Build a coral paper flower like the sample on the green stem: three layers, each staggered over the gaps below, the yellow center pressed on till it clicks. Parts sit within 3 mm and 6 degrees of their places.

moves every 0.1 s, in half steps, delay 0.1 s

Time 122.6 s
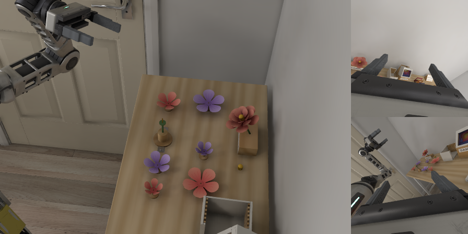C550 R402731363563507578568543441110e318776303 L461674459588507453459463417110e416738510

hold
B505500494
B516500479
L504502496 B528499462
R504502494 B534498455
B530499460
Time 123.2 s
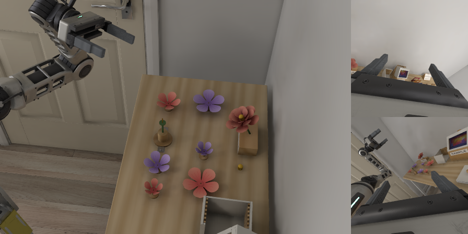C550 R406731354569507572563543436110e317776302 L473675445584507446452463420110e427738502

L498498500 B518500475
hold
R498498506 L494498508
hold
hold
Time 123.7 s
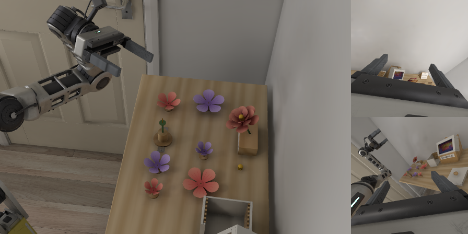C550 R408731347573507568560543432110e316776299 L480674434581507441447463423110e442738491

L502500498
hold
hold
hold
L508516500504498504500
L520536501507496508500
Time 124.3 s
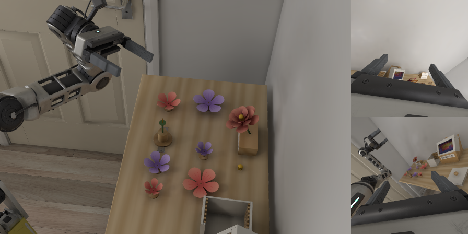C550 R408731347573507568560543432110e316776299 L480675434581507441448463423110e442738491

L536564502513494513500
L548586503519492519500
L554598503523490521500
L554600505523488521500
L554602507523488523500
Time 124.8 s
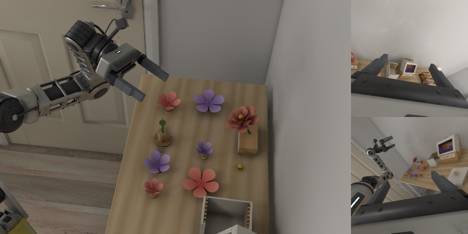C550 R408731347573507568559543432110e316776299 L491693434582526449457468415110e441745489

L554602507523488523500
L554602505523488523500
L552600505523490523500
L546598505523490523500
L542596507525488524500
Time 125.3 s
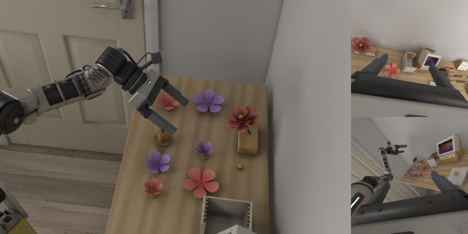C550 R408731347573507568559543432110e316776299 L507724436576556468474481405110e437749491

L536590504524488526500
L532586502524488526500
L528586502521490519500
L526590502515492515500e510476499
L526596498507496508500
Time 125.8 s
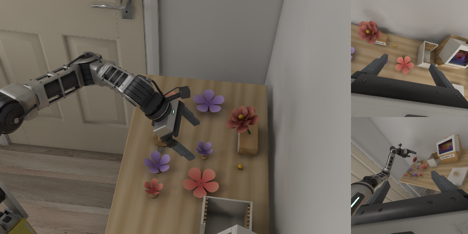C550 R408731347573507568559543432110e316776299 L515747437565575489486497401110e439736494

L527602492
L523608489
L519606489
L515604487
L511596487
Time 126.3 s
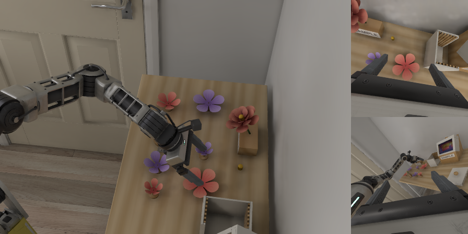C550 R408731347573507568559543432110e316776299 L522778435562578493488500401110e439745491

L505572490
L500546494e493530488
L500522496e497520492
hold
L500500500
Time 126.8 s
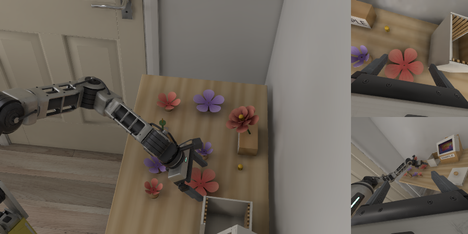C550 R408731347573507568559543432110e317776299 L524793432563578492488500401110e437754487

hold
L500500502
L502502506
L503506510500498500500
L503514508
L502522502
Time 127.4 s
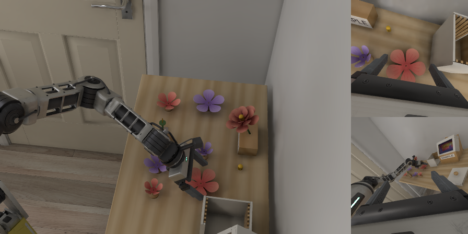C550 R408731347573507568560543432110e317776299 L524794434563578493489500401110e437754487

L500526500
L500524500500500502497
L500516500
L500508498500500500497
hold
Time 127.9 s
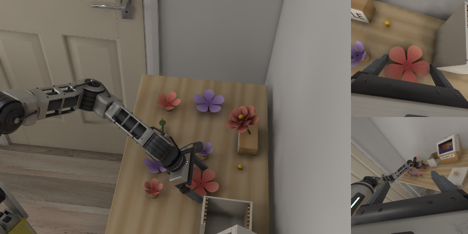C550 R408731347573507568559543432110e317776299 L524799434562578493489500401104e437756487

L500502500500500500497
hold
hold
L500500500500500500497
hold
hold
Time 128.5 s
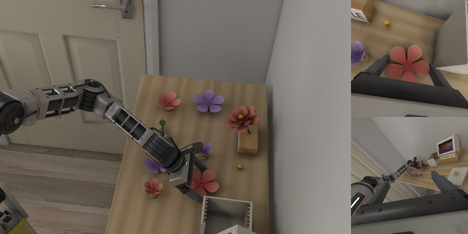C550 R408731347573507568559543432110e317776299 L524799434562578493489500401101e437756486

L500500500500500500497
L500500500500500500496
L500500500500500500510
hold
L500500500500500500497
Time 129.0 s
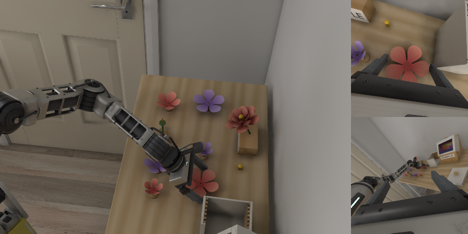C550 R408731347573507568559543432110e317776299 L524799434562578493489500401109e437756486

hold
L500500500500500500497
hold
L500500500500500500497
hold
hold
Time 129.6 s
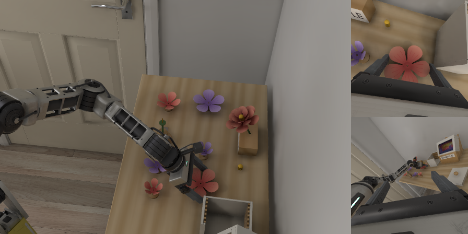C550 R408731347573507568560543432110e317776299 L524799434562578493489500401102e437756486

hold
L500500500500500500497
hold
hold
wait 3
L500484500
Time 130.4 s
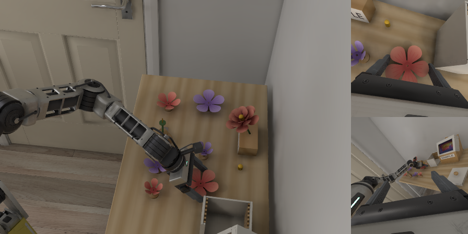C550 R408731347573507568559543432110e317776299 L524799434562578493489500401098e437756486

L496464502
L479440515
L462428528e483442547
L456430537e467466544
L455442545e454496535
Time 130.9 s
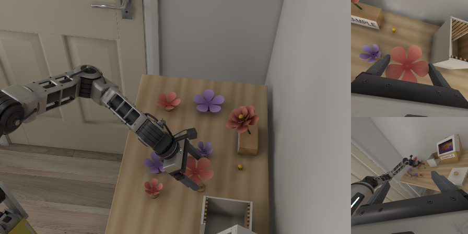C550 R408731347573507568560543432110e317776299 L520788437563578493489500401098e435748493

L465460542500490500500e463506522
L478476535500478500500
L484488531500470500500
L486490529500466500500
L484490531500464502500
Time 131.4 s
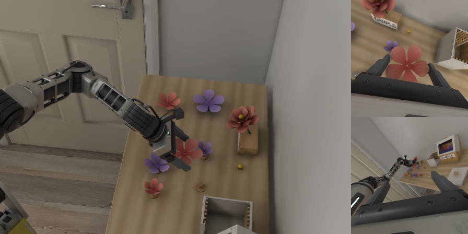C550 R408731347573507568560543432110e317776299 L511777448563578503506499400098e428748498

L484490533502464502500
L484492535502464500500e506490500
L482492537500462500500e504488504
L482492539500462500500e502496502
L481494541500464500500e500502500
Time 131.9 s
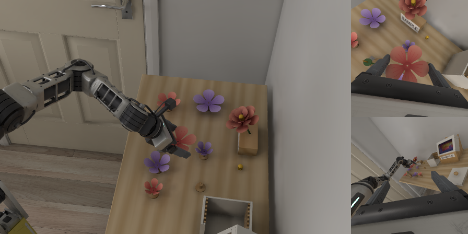C550 R408731347573507568560543432110e317776299 L507775457558578523537500407098e429746498

L481496541500464500500
L480496539500464500500
L482496537500464500500
L484496535502464502500
L484496531502464502500e514484497
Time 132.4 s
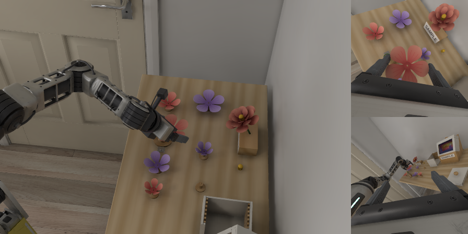C550 R408731347573507568560543432110e317776299 L501773468546578543569499428098e429747497

L484498527500464500500e512474503
L487500523500464500500e516462505
L487500521500466500500e518458503
L484500527500472500500e502478506
L480504535500482500500e485500509
